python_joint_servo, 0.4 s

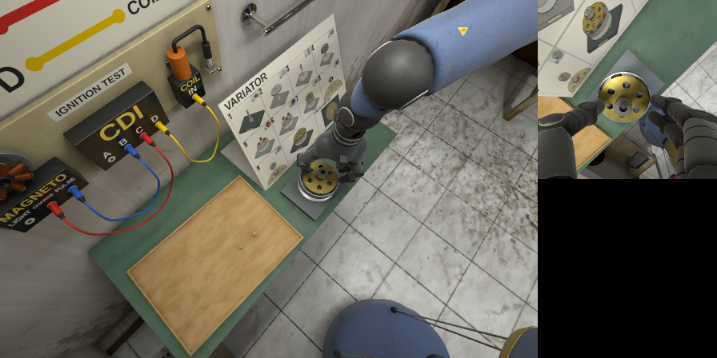R joints 115 38 -116 115 -73 13 -52, 698 -194 115, 0 0 -100, -81 -58 0, 72, tips 0 -48 177, 15 46 178, -15 46 178. Torso joints 579. Base. Camera 643 140 750, 22 -32 -92, -77 -64 4
arm.servo_j([2.011, 0.669, -2.027, 2.001, -1.270, 0.234, -0.904])
arm.gripper.move(0.072)
arm.move_thumb(0.000, -0.048, 0.177)
arm.move_index(0.015, 0.046, 0.178)
arm.move_middle(-0.015, 0.046, 0.178)
torso.move(0.579)
base.move(0.000, 0.000, 0.000)

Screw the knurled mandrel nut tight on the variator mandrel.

arm.servo_j([2.013, 0.680, -2.027, 2.015, -1.273, 0.231, -0.900])
arm.move_thumb(0.000, -0.048, 0.176)
arm.move_middle(-0.015, 0.046, 0.179)
